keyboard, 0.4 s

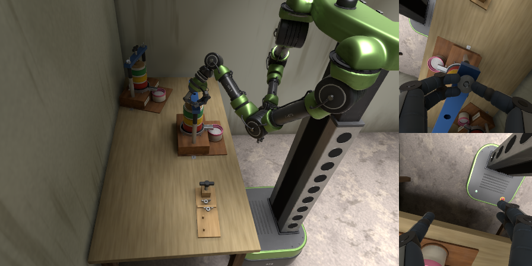R 381 1060 1167, 0 100 0, 46 0 -89, 115, tips 0 -67 145, 12 65 147, -12 65 147. L 32 797 1067, -1 100 1, -92 0 -39, 16, tips 0 18 129, 12 -17 131, -12 -14 130. Base. Camera 1135, 4 68 73, 100 -6 0

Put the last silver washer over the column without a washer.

L> f6 x16
